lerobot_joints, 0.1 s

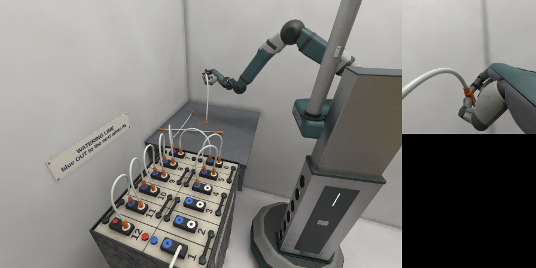R joints -68 53 96 -67 39, 311 701 1134, -2 94 -35, 65 28 71, 1, tips 18 35 105, 18 58 108, 7 46 62. Torso joints 744. Base. Camera -823 465 1479, 82 18 -54, 21 -98 -1
{"j1.pos": -67.8, "j2.pos": 53.1, "j3.pos": 95.7, "j4.pos": -67.3, "j5.pos": 38.7, "grip.pos": 1, "thumb_x.pos": 17.8, "thumb_y.pos": 35.3, "thumb_z.pos": 104.7, "index_x.pos": 18.4, "index_y.pos": 57.6, "index_z.pos": 107.7, "middle_x.pos": 6.6, "middle_y.pos": 45.7, "middle_z.pos": 62.4, "t1.pos": 744.5, "forward.pos": 0.0, "left.pos": 0.0, "turn_left.pos": 0.0}

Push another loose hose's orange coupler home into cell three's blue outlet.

{"j1.pos": -67.9, "j2.pos": 45.8, "j3.pos": 106.4, "j4.pos": -71.0, "j5.pos": 42.6, "grip.pos": 0, "thumb_x.pos": 20.8, "thumb_y.pos": 57.6, "thumb_z.pos": 91.3, "index_x.pos": 24.5, "index_y.pos": 34.4, "index_z.pos": 88.7, "middle_x.pos": 6.6, "middle_y.pos": 45.7, "middle_z.pos": 62.5, "t1.pos": 744.4, "forward.pos": 0.0, "left.pos": 0.0, "turn_left.pos": 0.0}
